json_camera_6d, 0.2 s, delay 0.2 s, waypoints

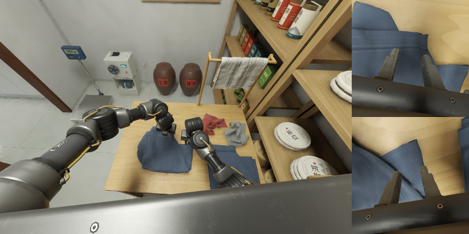R 85 162 787, 0 59 81, 98 14 -10, 34. L -53 101 833, 1 41 91, 98 16 -9, 40. Base. Head -6 54. Camera 1627, 0 -58 -81
{"right": {"position": [0.085, 0.162, 0.787], "rotation": [0.174, -0.797, 0.578, 0.985, 0.143, -0.099], "gripper": 0.034}, "left": {"position": [-0.053, 0.101, 0.833], "rotation": [0.177, -0.899, 0.401, 0.984, 0.156, -0.086], "gripper": 0.040}, "base": [0.000, 0.000, 0.000], "head": [-0.098, 0.949]}

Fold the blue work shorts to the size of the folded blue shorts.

{"right": {"position": [0.086, 0.158, 0.799], "rotation": [0.087, -0.807, 0.585, 0.996, 0.073, -0.048], "gripper": 0.034}, "left": {"position": [-0.045, 0.093, 0.847], "rotation": [0.089, -0.913, 0.398, 0.996, 0.076, -0.048], "gripper": 0.040}, "base": [0.000, 0.000, 0.000], "head": [-0.098, 0.943]}
